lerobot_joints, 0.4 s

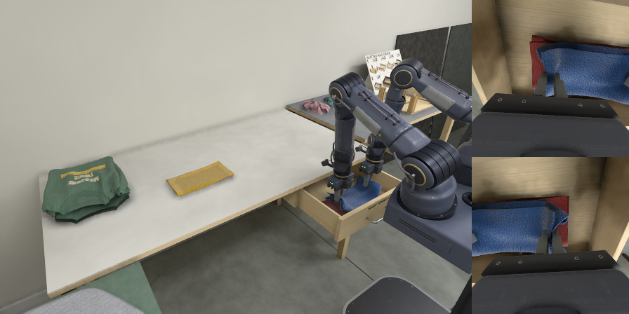R joints -28 73 -27 106 52 13 -33, 405 -96 759, -1 7 -100, 0 -100 -7, 7. L joints -8 68 -3 106 -57 15 63, 406 94 759, -1 -7 -100, 0 -100 7, 13. Torso joints 593. Base. Camera -249 1026 1589, 74 -45 -50, -54 -84 -3
{"right_j1.pos": -28.2, "right_j2.pos": 73.1, "right_j3.pos": -27.0, "right_j4.pos": 106.3, "right_j5.pos": 52.0, "right_j6.pos": 13.3, "right_j7.pos": -33.3, "right_grip.pos": 6, "left_j1.pos": -8.1, "left_j2.pos": 68.0, "left_j3.pos": -3.5, "left_j4.pos": 106.0, "left_j5.pos": -57.4, "left_j6.pos": 15.0, "left_j7.pos": 63.3, "left_grip.pos": 12, "t1.pos": 592.7, "forward.pos": 0.0, "left.pos": 0.0, "turn_left.pos": 0.0}

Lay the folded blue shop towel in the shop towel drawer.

{"right_j1.pos": -26.5, "right_j2.pos": 76.5, "right_j3.pos": -25.5, "right_j4.pos": 104.1, "right_j5.pos": 52.2, "right_j6.pos": 11.0, "right_j7.pos": -33.4, "right_grip.pos": 4, "left_j1.pos": -9.9, "left_j2.pos": 72.1, "left_j3.pos": -6.3, "left_j4.pos": 103.7, "left_j5.pos": -57.9, "left_j6.pos": 12.5, "left_j7.pos": 65.1, "left_grip.pos": 7, "t1.pos": 592.8, "forward.pos": 0.2, "left.pos": -0.1, "turn_left.pos": 0.0}
